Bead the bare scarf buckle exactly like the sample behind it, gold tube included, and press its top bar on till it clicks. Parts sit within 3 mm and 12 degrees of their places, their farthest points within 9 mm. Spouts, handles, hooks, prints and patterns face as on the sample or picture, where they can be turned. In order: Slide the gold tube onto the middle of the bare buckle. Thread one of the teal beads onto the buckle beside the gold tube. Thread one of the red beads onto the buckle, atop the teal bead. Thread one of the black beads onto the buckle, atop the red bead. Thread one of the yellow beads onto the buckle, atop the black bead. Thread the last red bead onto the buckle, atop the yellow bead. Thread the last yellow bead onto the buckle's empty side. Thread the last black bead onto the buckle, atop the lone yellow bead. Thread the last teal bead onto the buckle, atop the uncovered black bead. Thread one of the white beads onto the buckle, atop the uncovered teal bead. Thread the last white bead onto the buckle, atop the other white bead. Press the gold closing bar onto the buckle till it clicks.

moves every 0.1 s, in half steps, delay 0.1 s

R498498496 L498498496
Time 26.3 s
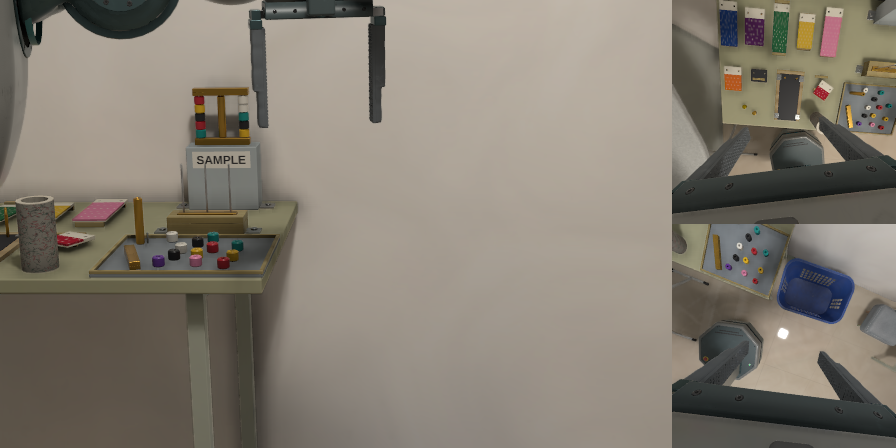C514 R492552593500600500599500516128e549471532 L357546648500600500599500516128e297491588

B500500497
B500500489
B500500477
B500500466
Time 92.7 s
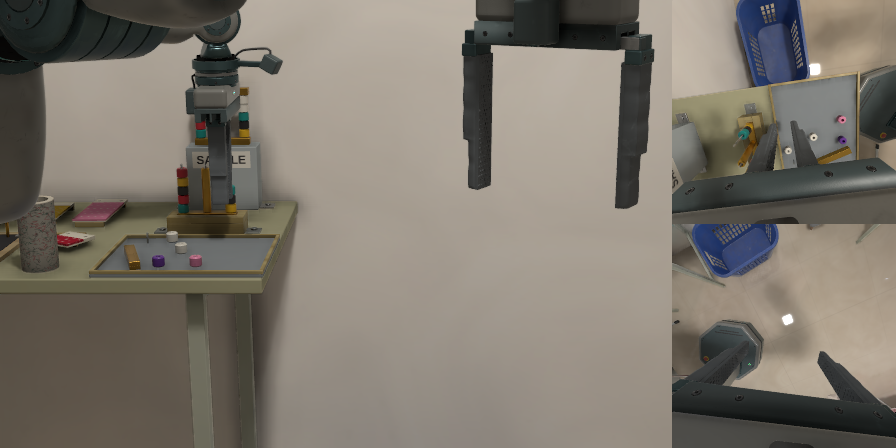C514 R544552489500600500580500440128e539472404 L451592660500600501494501400026e369517635

L432542437
L456548460
L478548480
L492544493
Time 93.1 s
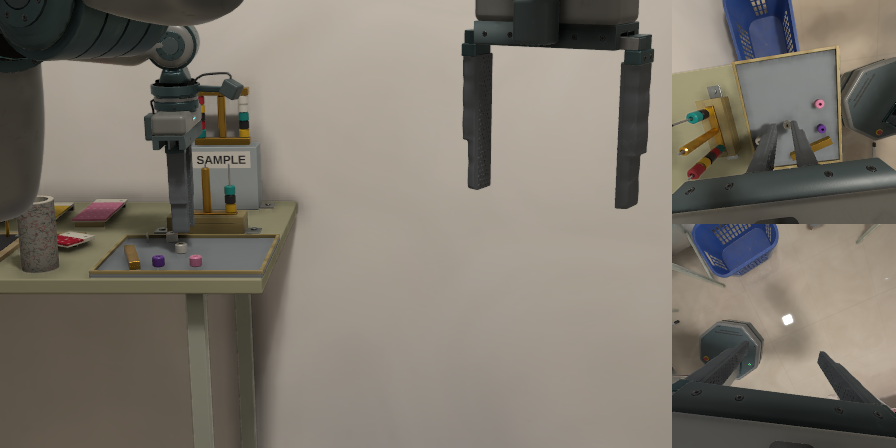C514 R544552488500600500580500440128e540471404 L439600648500600501494501400026e355521635

L496530497
hold
L497504499
hold
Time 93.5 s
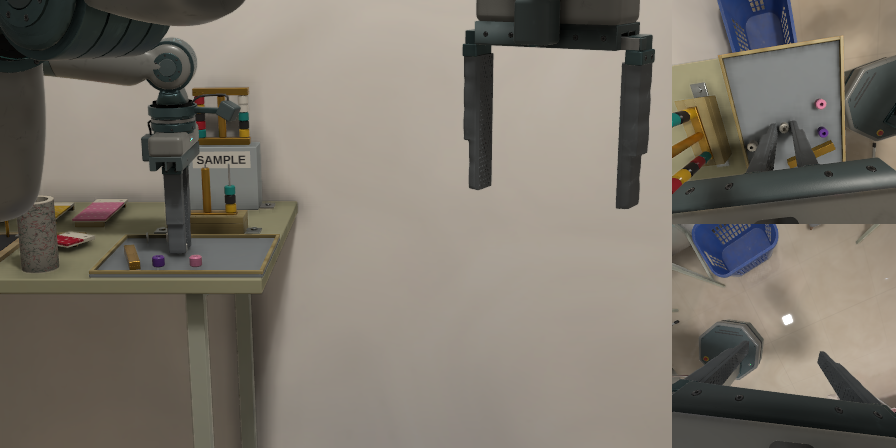C514 R544552489500600500580500440128e540471404 L438606647500600500494500400026e355524635

hold
hold
L497498499500502500486
hold
hold
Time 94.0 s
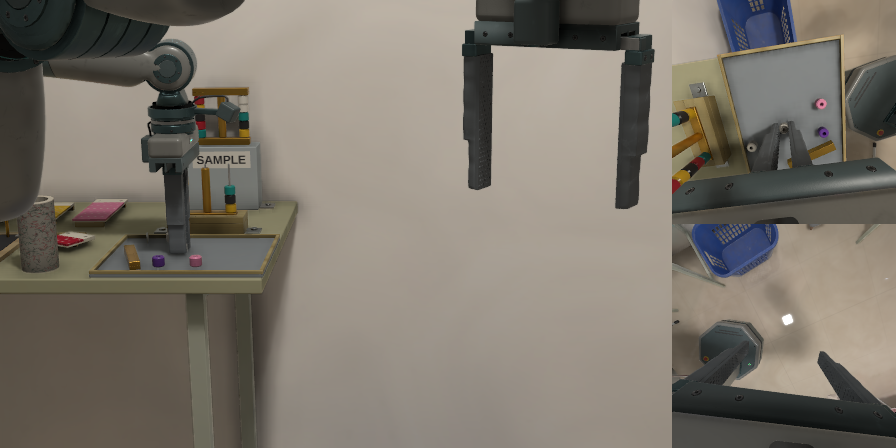C514 R544552489500600500580500440128e540471404 L438606647500600500493500400015e355524635

hold
L499488498
L499472498500500500495
L502446508500500500504
L507418521e508456507
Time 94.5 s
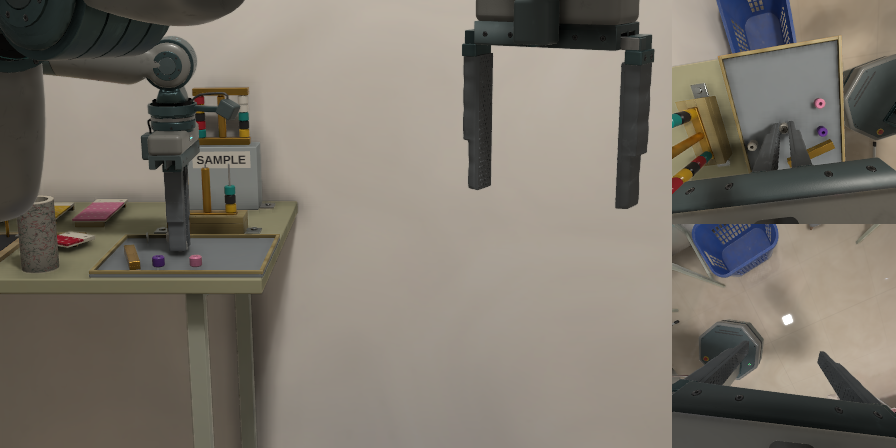C514 R544552489500600500580500440128e540471404 L438605647500600500493500400016e355523635

L518404542e524448507
L527410563e541452505
L536420579e553460501
L539426588e567466498
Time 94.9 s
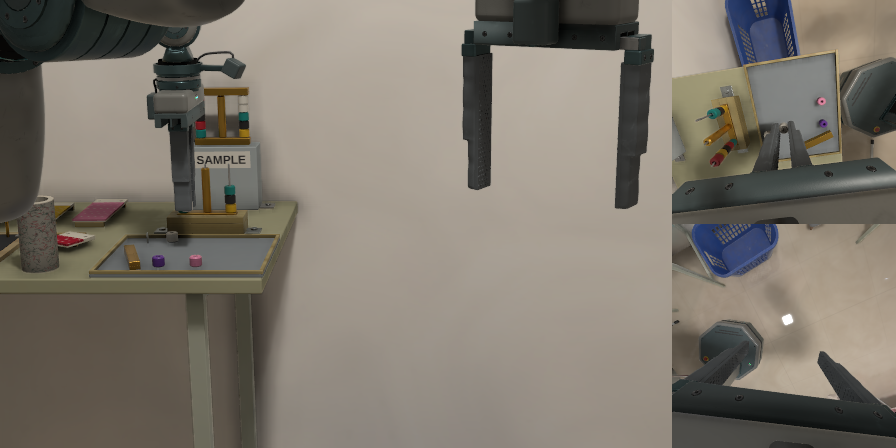C514 R544552488500600500580500440128e540471404 L441590653500600500493500400015e358515636

L539436593e577470495
L542448598e590472490
L539468588e590478486
L533484573
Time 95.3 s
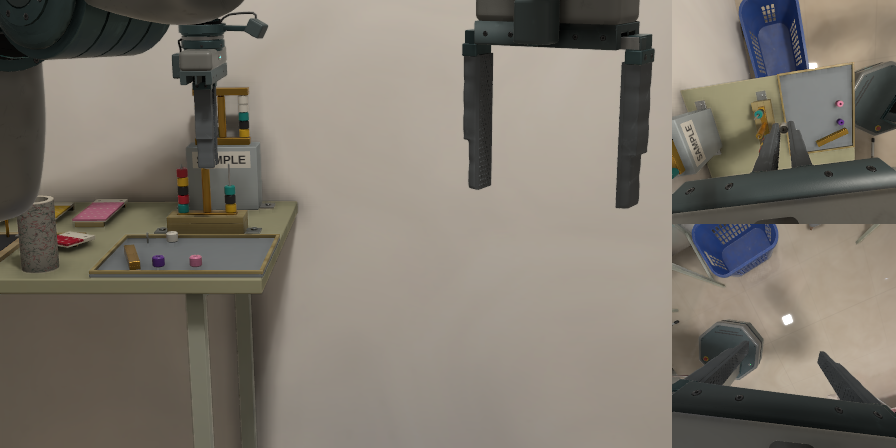C514 R544552489500600500580500440128e540471404 L448578670499600499493499400015e371510635

L519496549
hold
hold
L496498502
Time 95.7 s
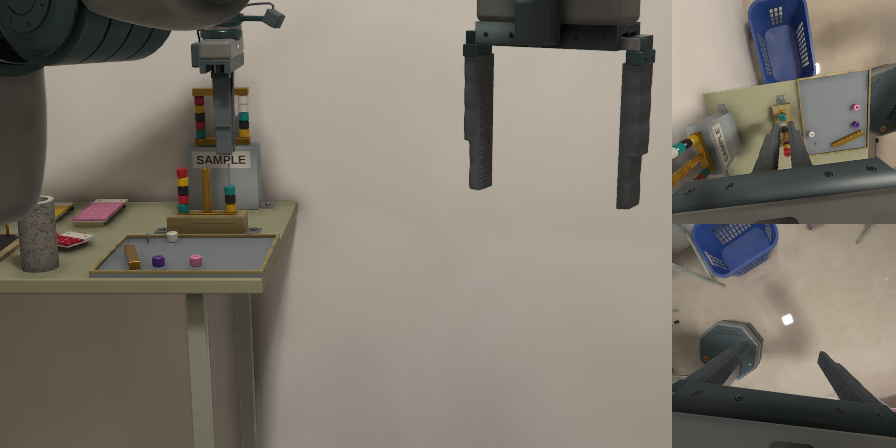C514 R544552489500600500580500440128e539472404 L453577680499600499493499400015e382508633

hold
hold
L499510498
L500524500
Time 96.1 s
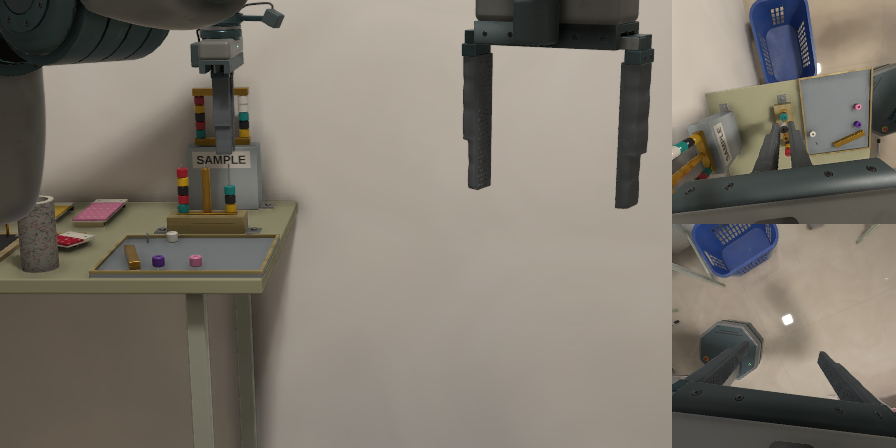C514 R544552489500600500580500440128e539472404 L453577681500600500493500400015e382508633

L499542498
L499550498
L497552499
L497544499
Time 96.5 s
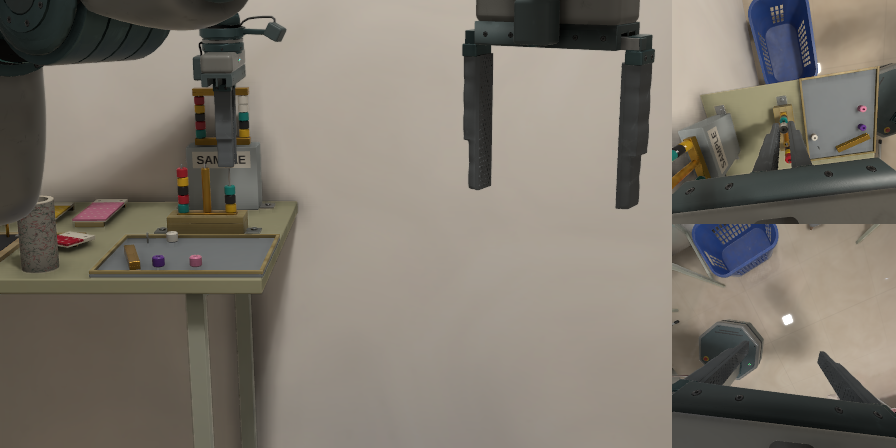C514 R544552488500600500580500440128e539472404 L453583680499600500493500400015e383511633

L497528499
hold
L497500499
hold
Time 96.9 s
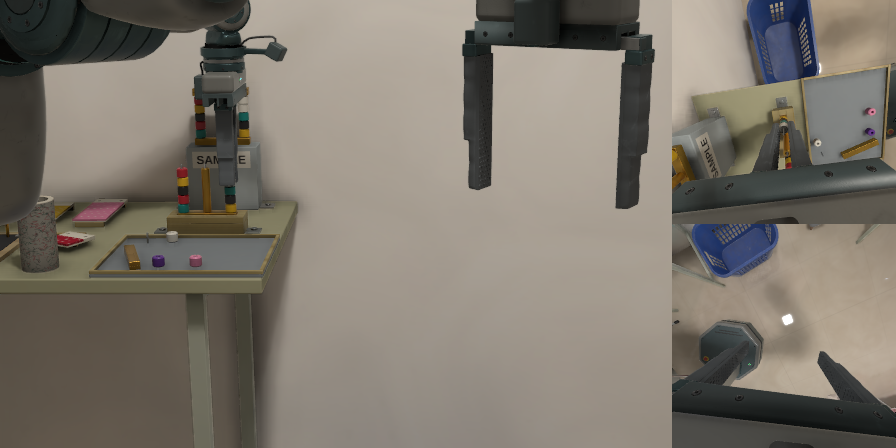C514 R544552489500600500580500440128e539472404 L454589681499600500493500400015e383515633

hold
L497500499499498498510
hold
hold
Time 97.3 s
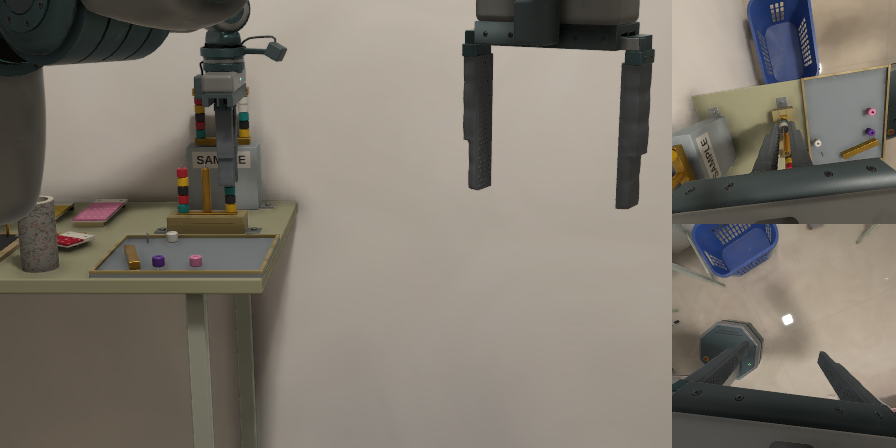C514 R544552489500600500580500440128e539472404 L454589680500600500493500400026e383515633

hold
L499496498
L512490498
L528484494
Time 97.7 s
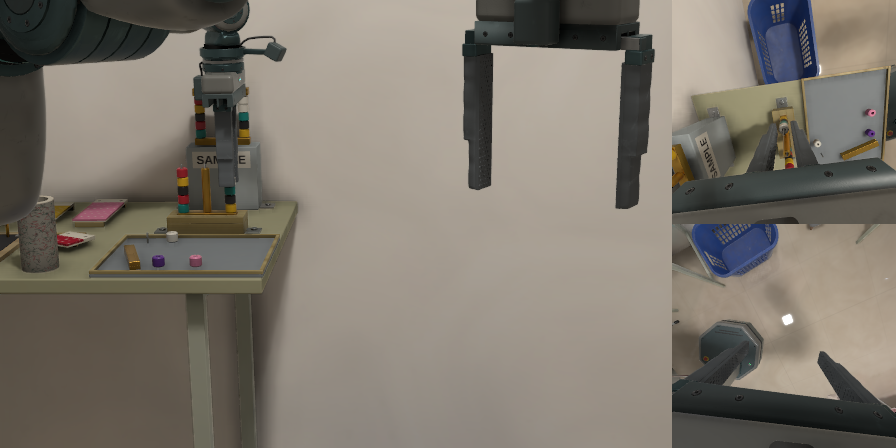C514 R544552489500600500580500440128e539472404 L454589680500600500494500400025e383515633

L539480479
L537480464
L519486456
L498494454
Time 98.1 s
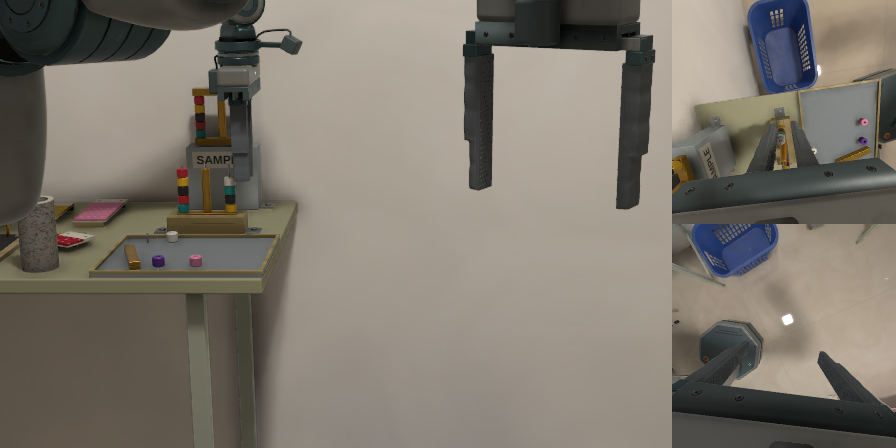C514 R544552489500600500580500440128e539472404 L461586677500600500494500400025e388514631

L463512452e442506515
L431526453e413512520
L407538459e394520518
L395546470e389524514
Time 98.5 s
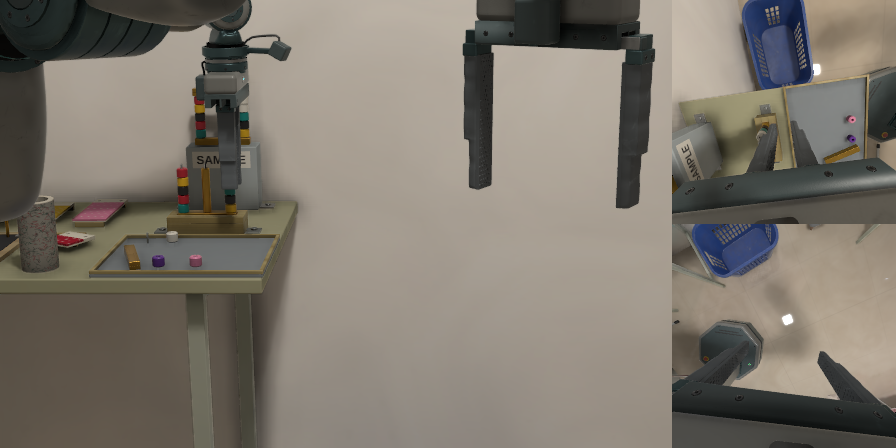C514 R544552489500600500580500440128e540471404 L454589668500600501494500400025e378514634

L394548476
L401548481
L428548484
L457548491
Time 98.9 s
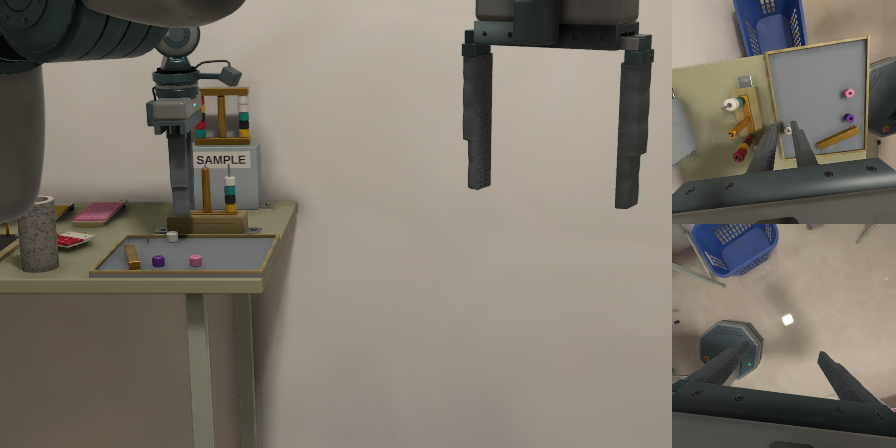C514 R544552489500600500580500440128e539472404 L436597664500600500494500400025e358518636

L482542496
L494534497
L497520499
hold
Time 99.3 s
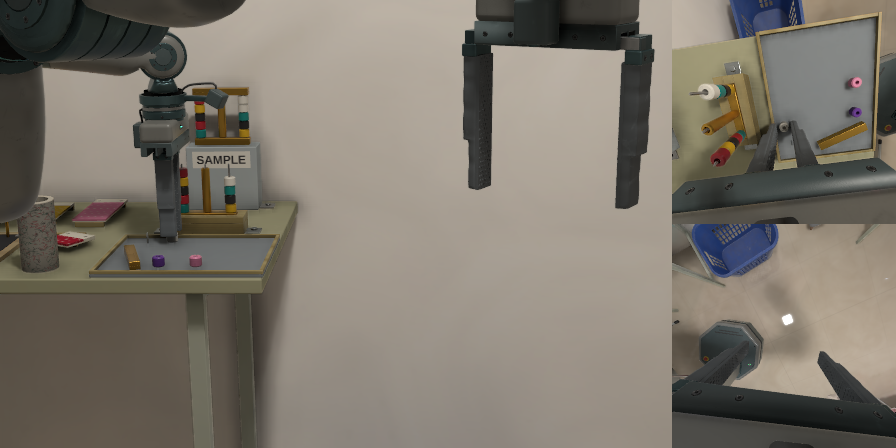C514 R544552489500600500580500440128e540471404 L433605663500600500494500400025e353522635

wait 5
L499498498
hold
hold
L500498500500502500486
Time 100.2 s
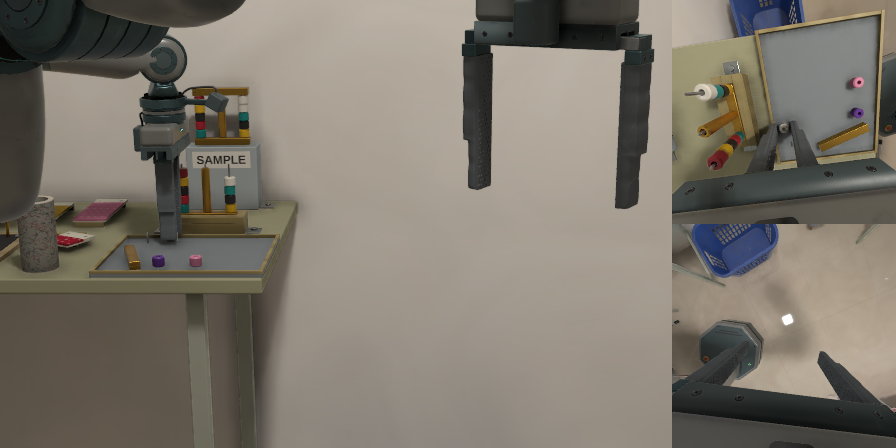C514 R544552489500600500580500440128e540471404 L433605663500600500494500400025e353523635

hold
hold
hold
L499486498500498500494
L499466498
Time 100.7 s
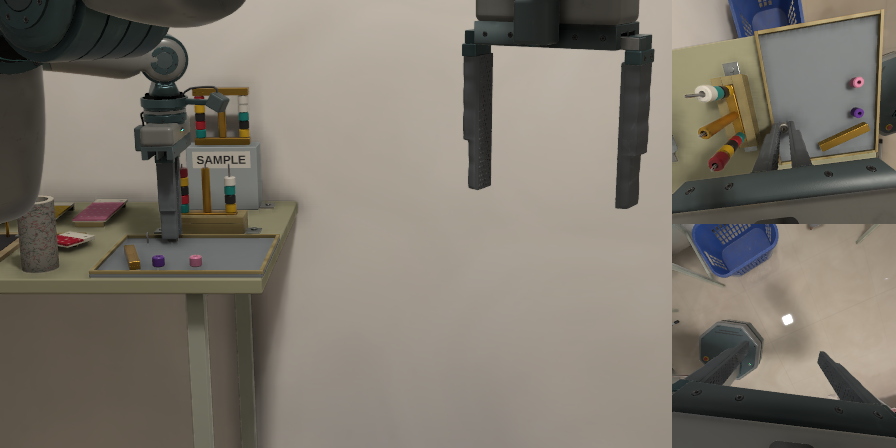C514 R544552489500600500580500440128e540471404 L433605663500600500493500400016e354523635

L504436503
L511406512e514454506
L526388522e533440507
L541382535
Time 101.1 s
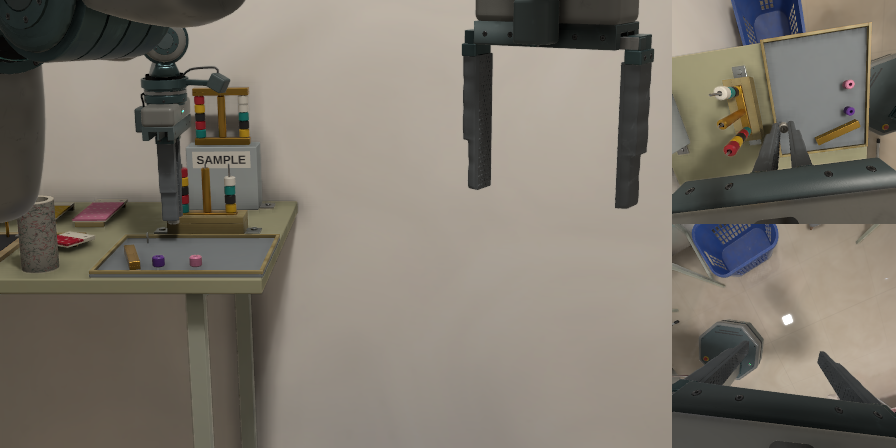C514 R544552489500600500580500440128e540471404 L434596664500600500494500400015e354519636

L560400547
L576426561
L577456563
L568480554
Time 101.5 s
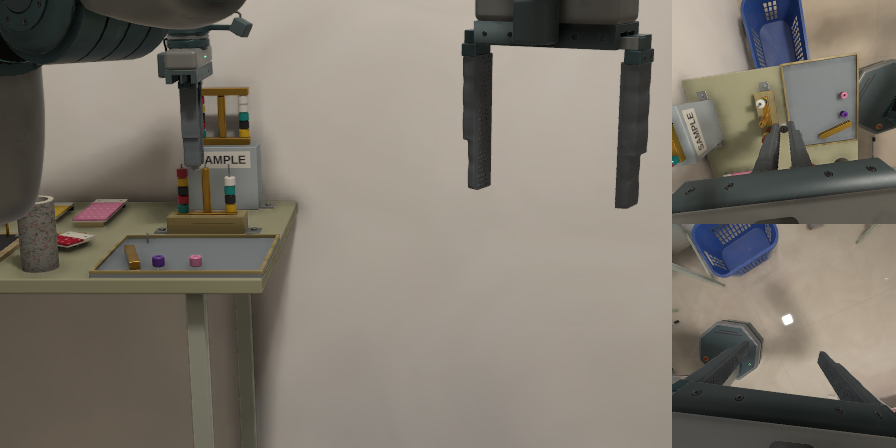C514 R544552488500600500580500440128e539472404 L444578672500600499494499400015e367509636

L543494538
L520500521
hold
hold
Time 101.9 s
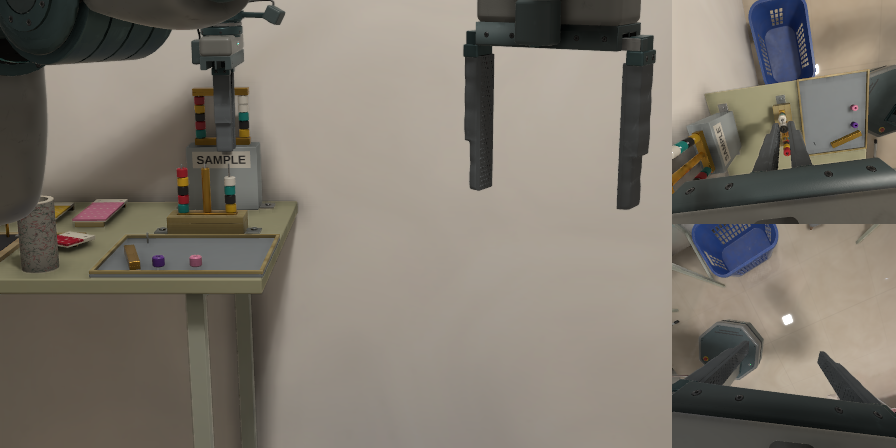C514 R544552489500600500580500440128e539472404 L454575680500600499494499400015e382508633

hold
hold
hold
hold
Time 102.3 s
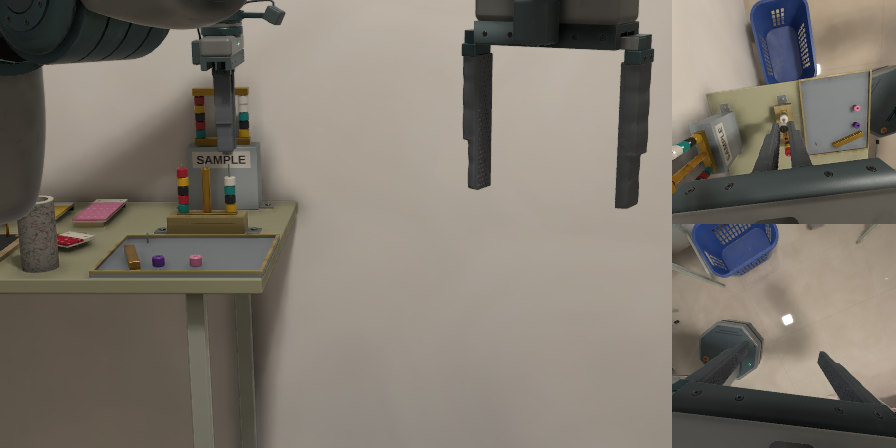C514 R544552489500600500580500440128e539472404 L454576681500600500494500400015e382508633

L496500497
hold
hold
hold
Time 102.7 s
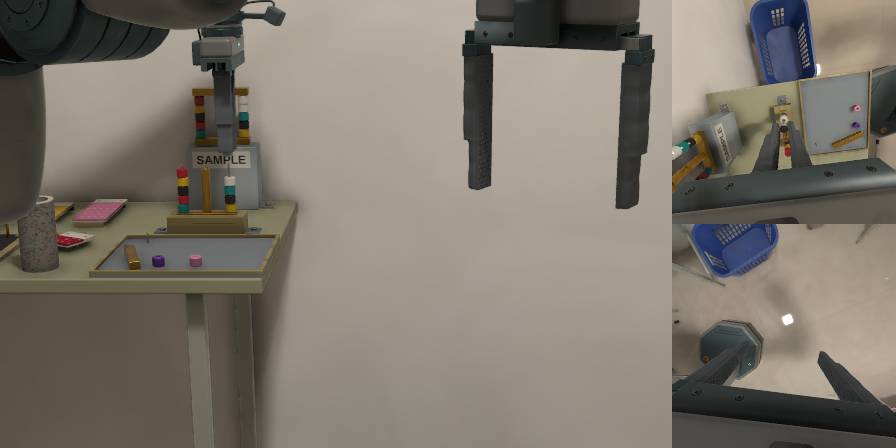C514 R544552489500600500580500440128e539472404 L454576680500600500494500400015e382508633

L497508499
L497518499
L499528498
L499534498
L497534499
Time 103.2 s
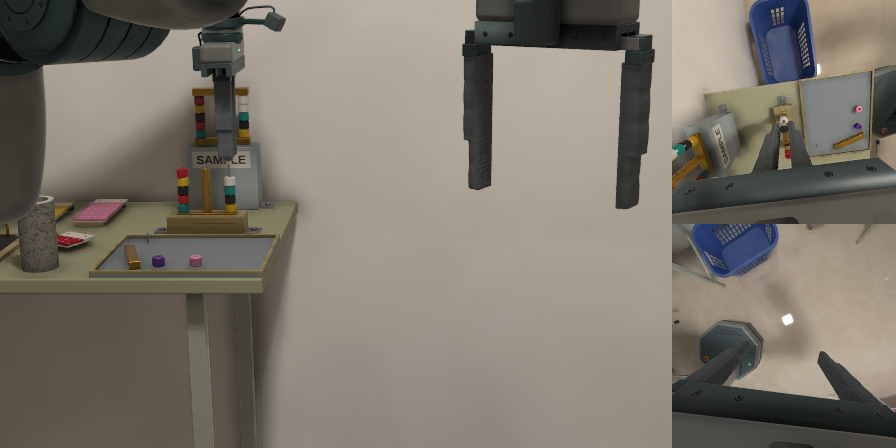C514 R544552489500600500580500440128e539472404 L454579680500600499494499400015e383510633

L496528500
L496516500
L496508497
hold
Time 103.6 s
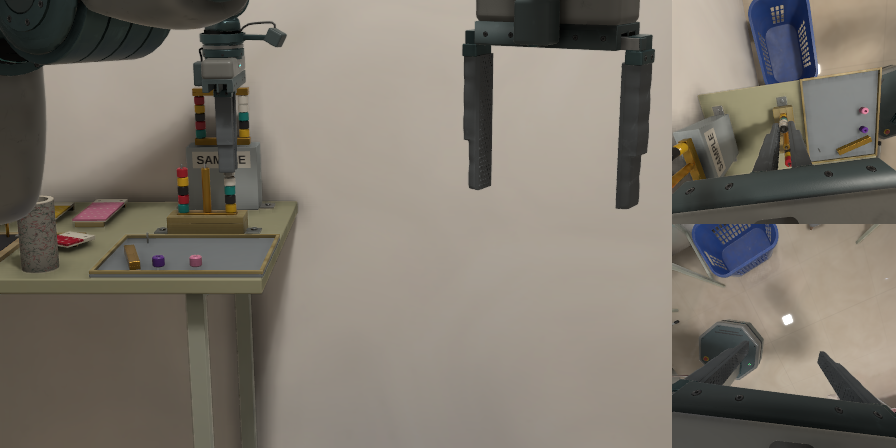C514 R544552489500600500580500440128e539472404 L454584680500600499494499400015e383513633

hold
L497500499
L497500499500500500510
hold
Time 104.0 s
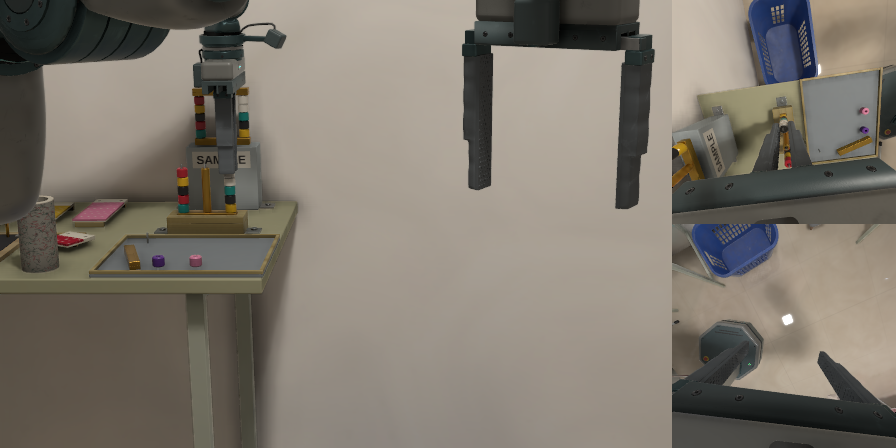C514 R544552488500600500580500440128e539472404 L454584680500600500494500400015e383513633

hold
hold
L500496500
L517488498
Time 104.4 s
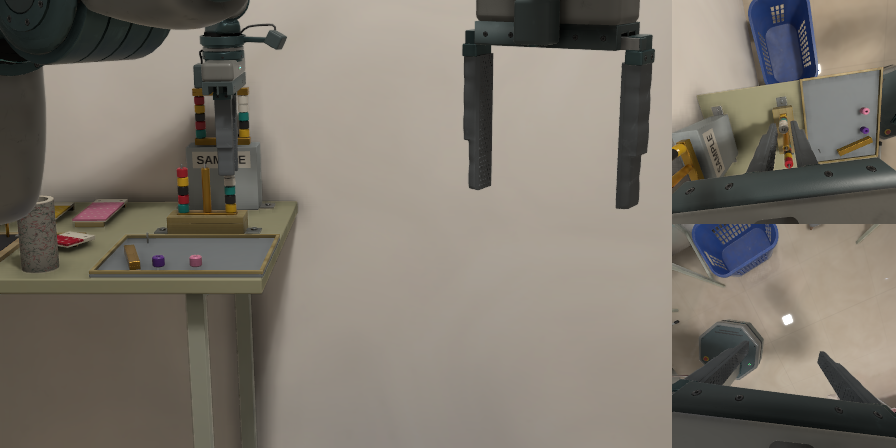C514 R544552489500600500580500440128e539472404 L454585680500600500494500400025e383513633

L533482494500502500500e544484485
L540478476500506500500
L533482460502510499500
L514488447502514499500
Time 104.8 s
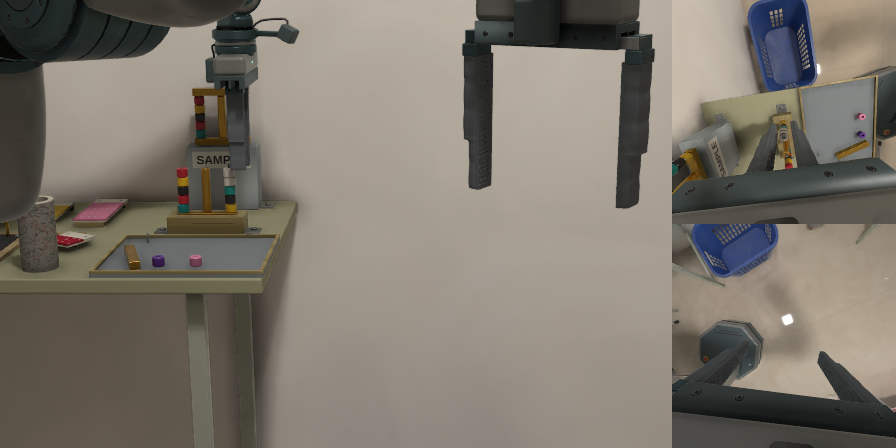C514 R544552489500600500580500440128e539471404 L459582678500600500492500400025e388511632

L494496442500518500500
L476506443500528500500
L463514445497536499500
L453518450497542499500
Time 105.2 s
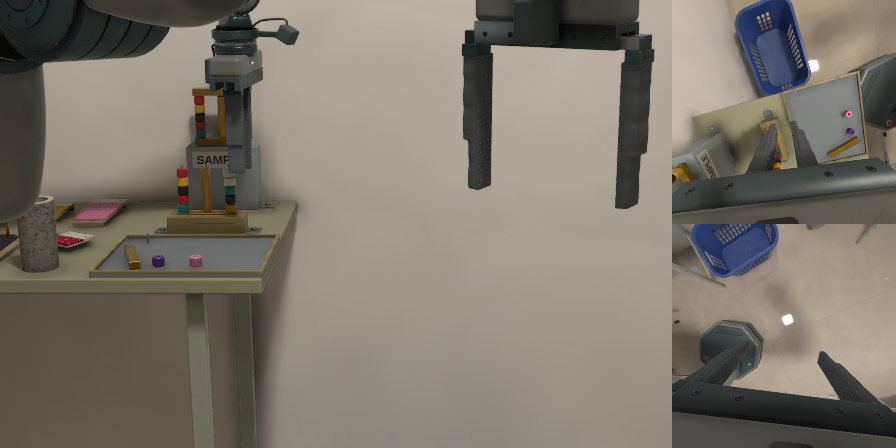C514 R544552489500600500580500440128e539471404 L459582668500600501478501402025e382511633

L448520453497544499500
L444522455500544500500
L444522455500544500500e443508508
L445522457498544501500
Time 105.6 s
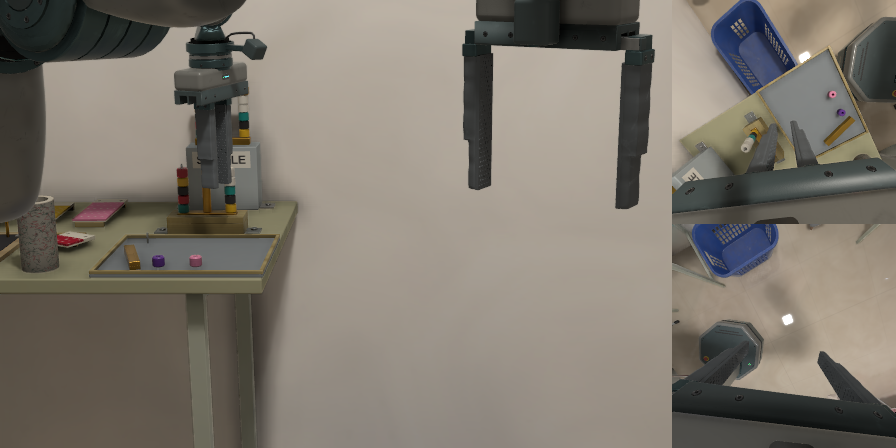C514 R544552489500600500580500440128e539471404 L450586660500600501453501412025e369513635

L445522457498544501500
L444522455497544499500
L442522456497546499500
L442522456498544501500
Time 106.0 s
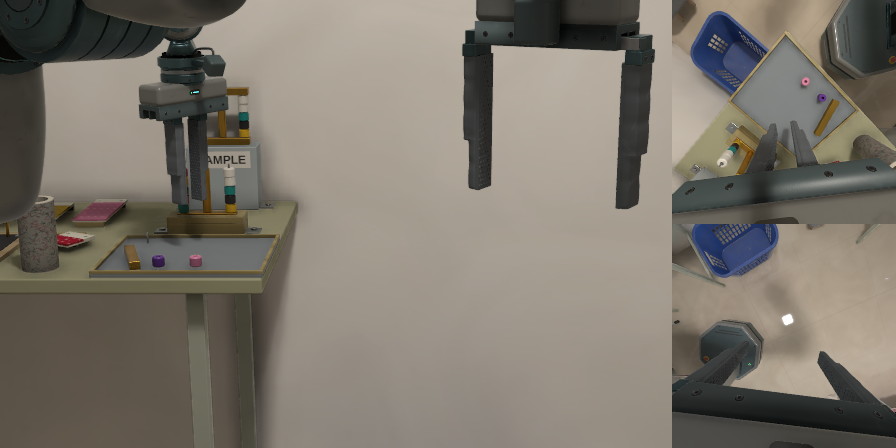C514 R544552489500600500580500440128e539472404 L441590652500600500430500428025e358515636

L443522458500544500500
L445522457500544500500
L444522455498544501500e450506495
L445524457498544501500e454502495
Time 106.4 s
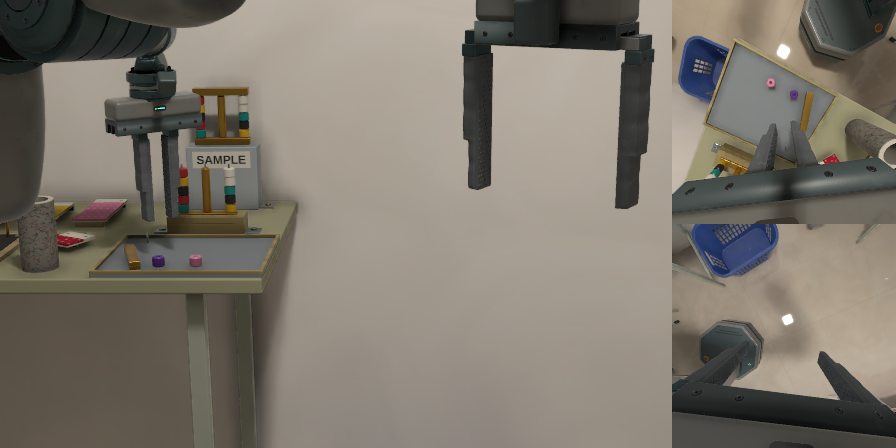C514 R544552489500600500580500440128e540471404 L431594644500600500413500450025e348517635

L449526460498542501500
L463534470500532500500
L476544481500518500500
L488546491500508500500
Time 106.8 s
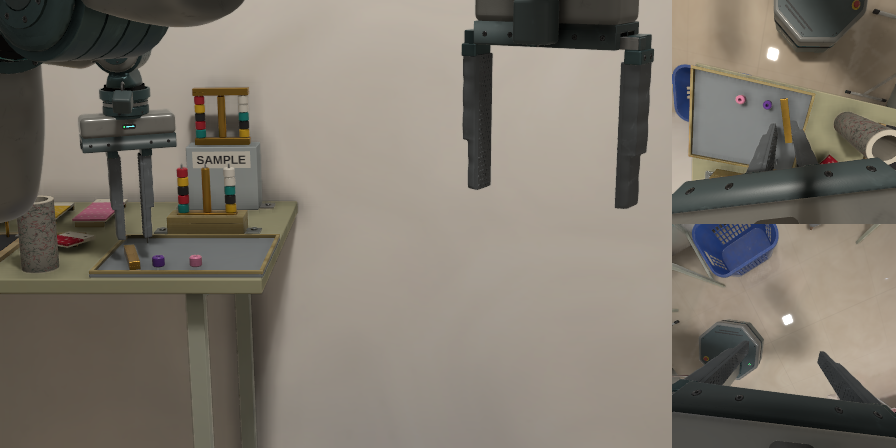C514 R544552488500600500580500440128e540471404 L423600638500600500404500472025e339518634

L494538497
L497522499
L497510499
hold
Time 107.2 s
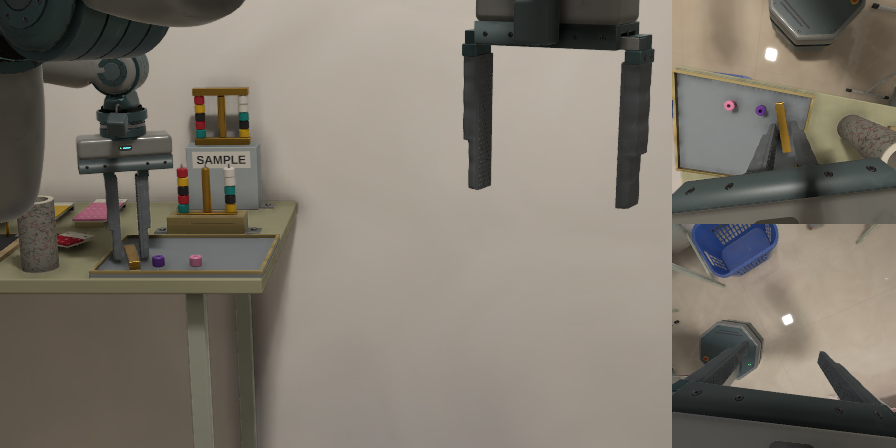C514 R544552489500600500580500440128e540471404 L422606637500600500403500474025e339521634

hold
hold
L499498498500500500482
hold
hold
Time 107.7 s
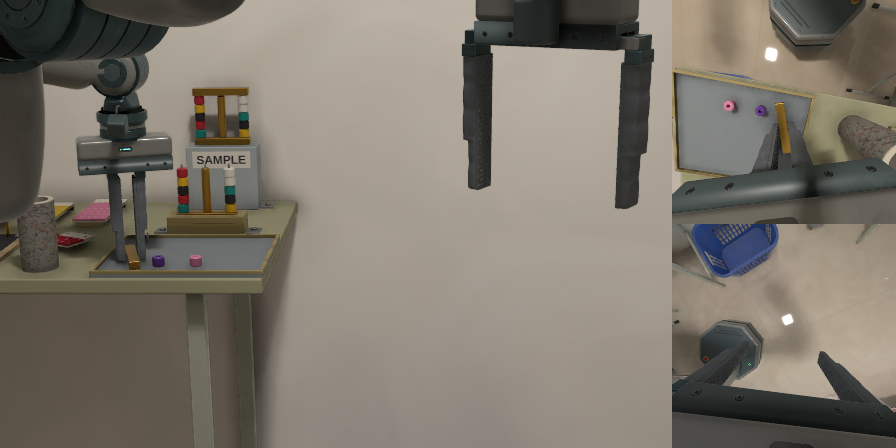C514 R544552489500600500580500440128e540471404 L422606637500600500403500474015e339521634

hold
L497486499
L498466501
L501444506500496500500
L506432515500492500500
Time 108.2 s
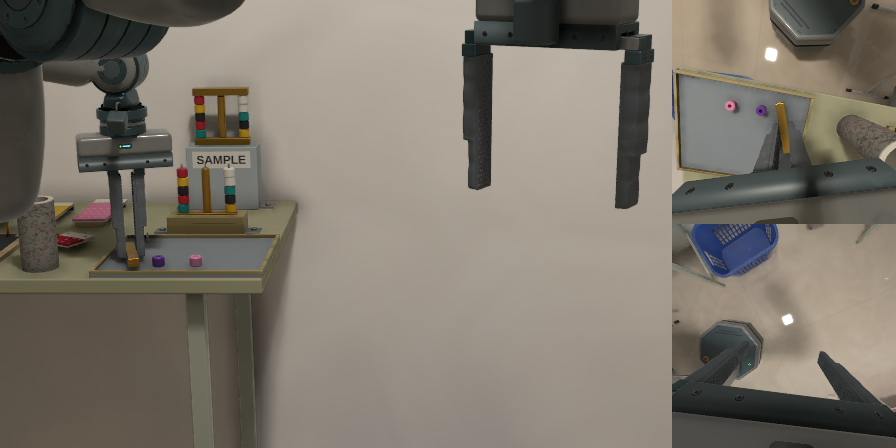C514 R544552489500600500580500440128e540471404 L422604637500600500403500474015e339520634

L511436524500482500500
L514446531500470500500
L517460536500460500500
L520466541500456500500e528482505
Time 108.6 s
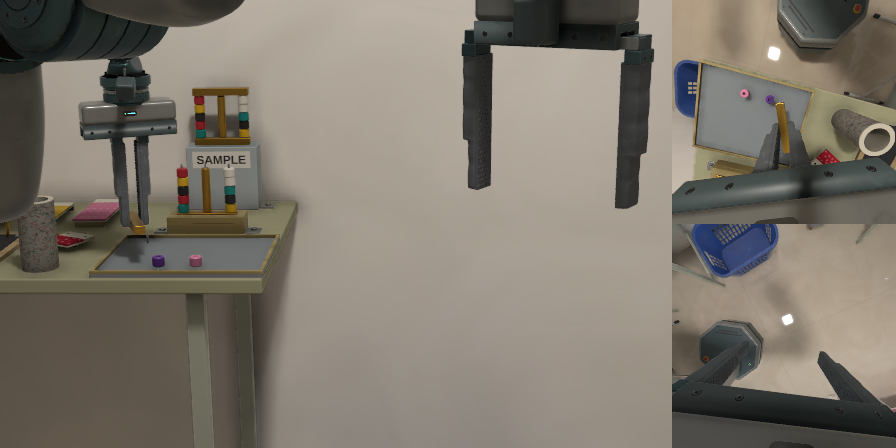C514 R544552488500600500580500440128e540471404 L424594641500600500407500464015e340516635

L522470545500456500500
L523472547502456499500
L524472548502456499500
L523472547502456499500
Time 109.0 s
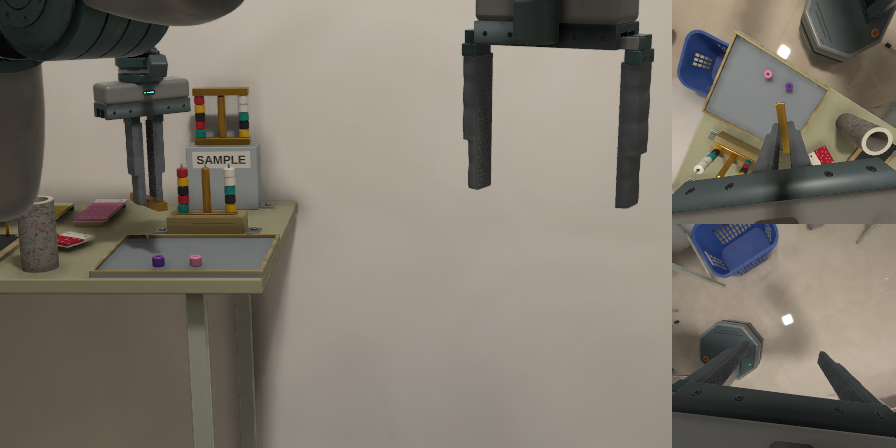C514 R544552489500600500580500440128e540471404 L428588649500600500420500440015e344513635

L524470548500454500500
L524472548500454500500
L524472548502454499500
L523472547502456499500
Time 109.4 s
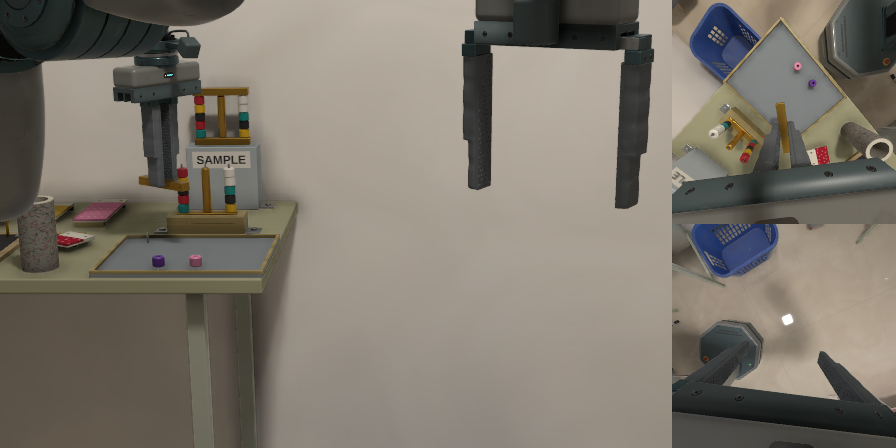C514 R544552489500600500580500440128e540471404 L433583658500600499440499420015e350512636

L523472547502456499500
L522474549500456500500e546482500
L526478552500456500500
L529482562502458499500
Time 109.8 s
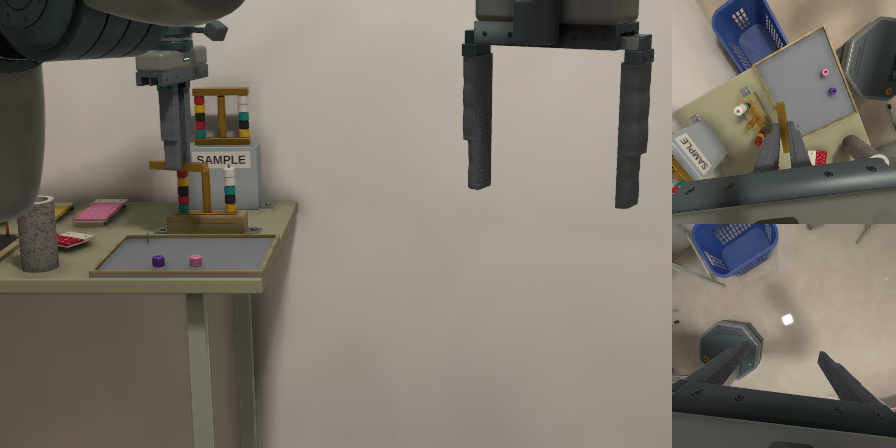C514 R544552489500600500580500440128e540471404 L437579667500600499464499407015e357510636

L531488561502462499500
L528494560503468501500
L522498545503478501500
L512498526502488499500
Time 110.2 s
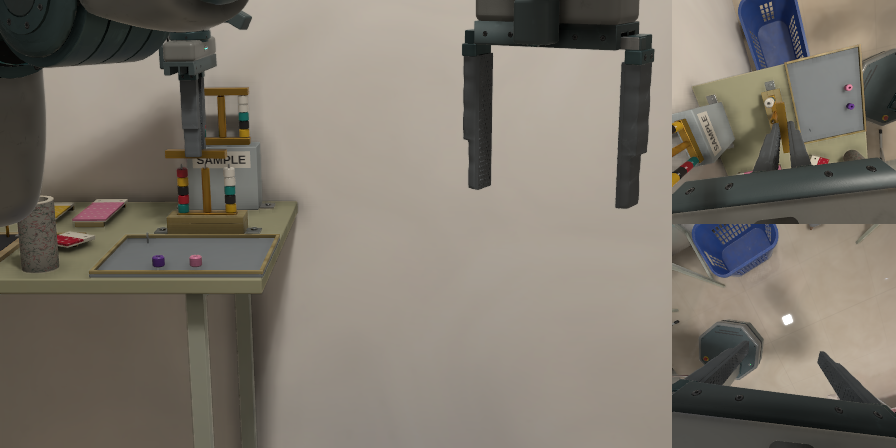C514 R544552489500600500580500440128e539472404 L442577678500600499488499401015e368508636

hold
hold
hold
L497498499500500500500
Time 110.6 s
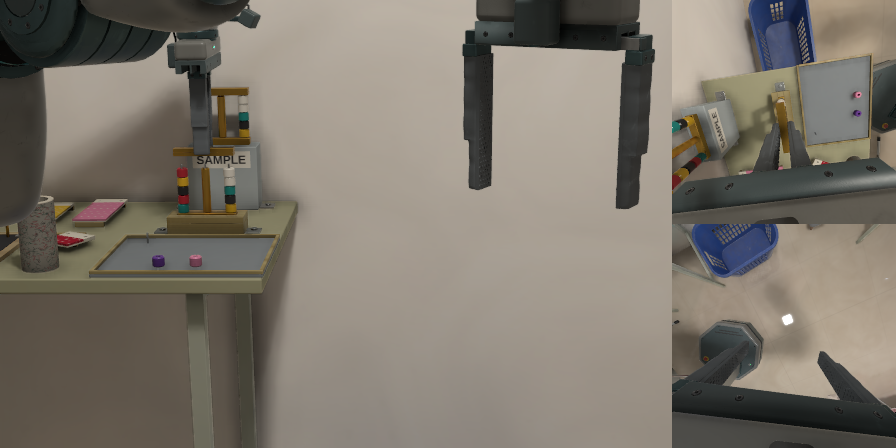C514 R544552489500600500580500440128e539472404 L444577681500600500493500400015e372508635

L498504501
L500512500
L499520498
L499520498
